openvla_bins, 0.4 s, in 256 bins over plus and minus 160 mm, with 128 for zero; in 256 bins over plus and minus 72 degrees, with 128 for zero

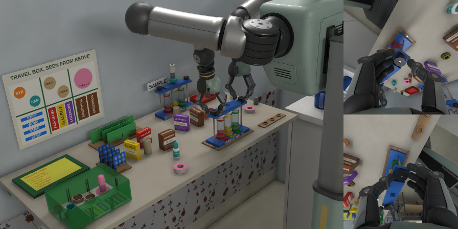R 282 -77 1763, 9 96 26, 91 3 -42, 30, tips 0 -24 145, 23 22 147, 0 24 147, -23 22 147. L 159 -20 1660, 19 83 53, -96 5 27, 30, tips 0 24 145, 23 -22 146, 0 -24 147, -23 -22 146. Base. Camera 1759, -6 -90 -42

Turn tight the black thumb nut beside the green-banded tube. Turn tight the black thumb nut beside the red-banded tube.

127 128 129 128 131 129 17 128 131 128 128 124 128 128 127 127 128 123 128 127 128 128 128 131 129 18 128 128 128 128 132 128 128 129 128 128 131 128 128 128 128
